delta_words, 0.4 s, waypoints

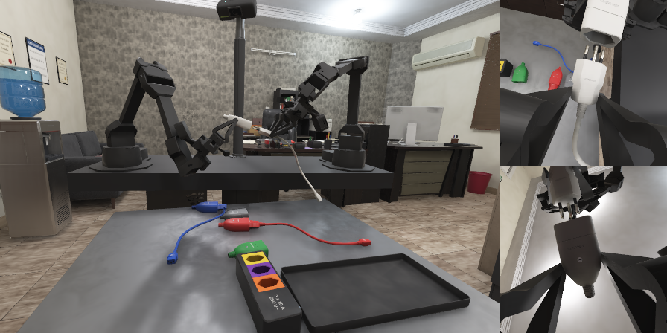R -49 3 680, 67 -74 5, -10 -3 99, 42. L 69 38 693, -63 77 -6, -10 -1 99, 31. Camera 296, 1 20 98, 100 -3 0

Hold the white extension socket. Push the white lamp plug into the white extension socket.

R right 0 tipaway 0 close 10 L right 0 tipaway 0 close 10
